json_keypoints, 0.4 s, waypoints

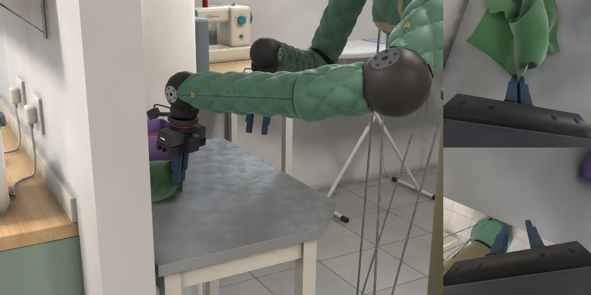R 480 -145 92, 19 20 -96, 71 -70 0, 35. L 742 61 58, 8 -13 -99, -88 -48 0, 3. Base. Camera 1019 1442 560, -25 -92 -30, -96 27 -2
{"right": {"points": [457.2, -168.2, 207.6, 460.6, -125.2, 92.3, 499.9, -164.1, 92.2]}, "left": {"points": [733.2, 76.7, 176.8, 732.3, 55.7, 58.1, 752.3, 66.6, 58.2]}, "base": [0.0, 0.0, 0.000]}

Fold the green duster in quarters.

{"right": {"points": [457.3, -168.4, 207.6, 460.7, -125.4, 92.2, 500.1, -164.2, 92.2]}, "left": {"points": [706.0, 125.2, 177.0, 704.9, 104.8, 58.2, 724.3, 116.2, 58.2]}, "base": [0.0, 0.0, 0.001]}
